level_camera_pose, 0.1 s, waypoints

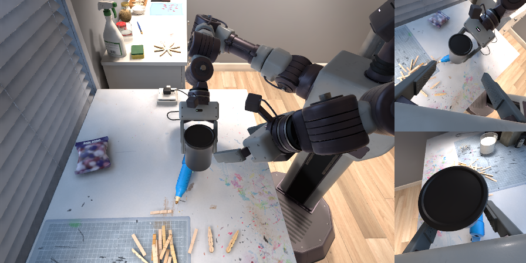R 19 530 416, 2 65 -76, -100 0 -2, 78. L 102 406 342, -43 76 48, 74 0 67, 104. Camera 1484, 2 73 68, 100 -3 0
R505633354502565424400500498078 L525602335457576548574500567104

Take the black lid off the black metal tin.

R517633344516564425402500480064
